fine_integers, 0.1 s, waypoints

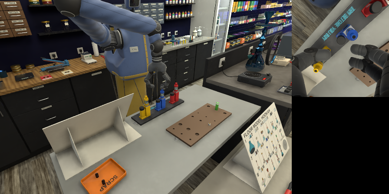R 551 -70 188, -1 0 -100, 58 82 0, 37, tips 0 -30 159, 15 29 160, -15 29 160. Base. Camera 1379 -538 640, -80 37 -48, 44 89 -5
55138,-7002,18761,-9451,-29858,23,3658,0,-3024,15886,1517,2874,16028,-1517,2893,16028,0,0,0

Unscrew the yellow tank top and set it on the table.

55751,-10459,18563,-11906,-29009,165,3694,0,-3001,15792,1517,2896,16041,-1517,2982,16019,-13,1,-1
